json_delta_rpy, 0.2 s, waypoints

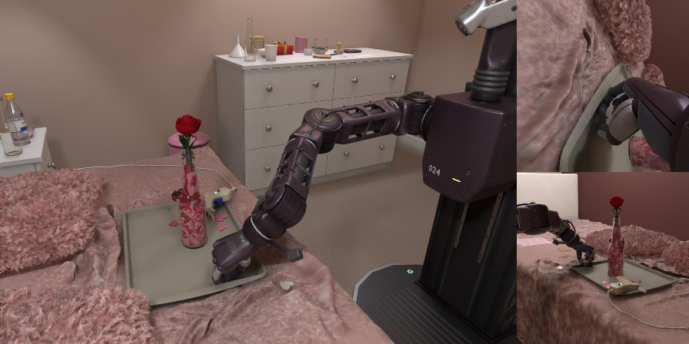R 667 -32 7, 2 -34 -94, 100 2 1, 0, tips 14 32 90, 18 41 90, 5 37 53, -8 36 48, -18 35 44. Camera 861 524 514, -39 -82 -42, -91 42 1

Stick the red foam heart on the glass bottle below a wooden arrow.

{"arm": {"position": {"x": 0.5, "y": 0.5, "z": 1.1}, "rotation": {"roll": -0.1, "pitch": 0.0, "yaw": 0.0}, "grip": 0.01, "thumb": {"thumb_x": 2.0, "thumb_y": 10.4, "thumb_z": -5.8}, "index": {"index_x": -0.2, "index_y": -6.4, "index_z": -3.3}, "middle": {"middle_x": 0.0, "middle_y": 0.0, "middle_z": -0.1}, "ring": {"ring_x": -0.1, "ring_y": -0.8, "ring_z": 0.3}, "little": {"little_x": 0.1, "little_y": 0.0, "little_z": -0.5}}}
